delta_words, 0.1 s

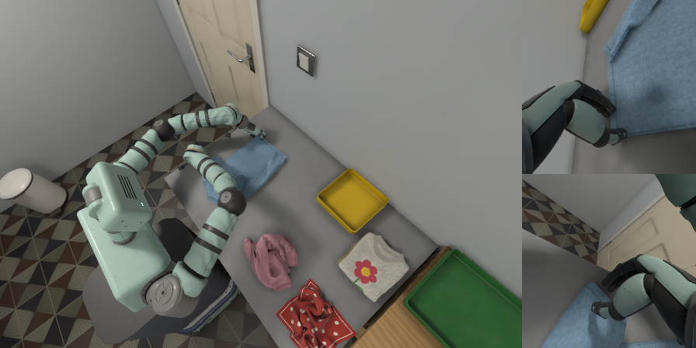R -376 952 603, 0 100 0, -23 0 97, 27, tips 13 19 104, 18 59 105, 3 59 106. L -121 964 720, 8 97 23, -95 1 32, 28, tips 13 -19 104, 18 -59 106, 4 -60 105. Base. Camera 983, -10 88 47, 99 11 0

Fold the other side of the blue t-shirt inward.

R left 1 down 7 tipaway 0 open 1t500500500i500500500m500500500 L down 2t500500500i500500500m500500500 B500500500
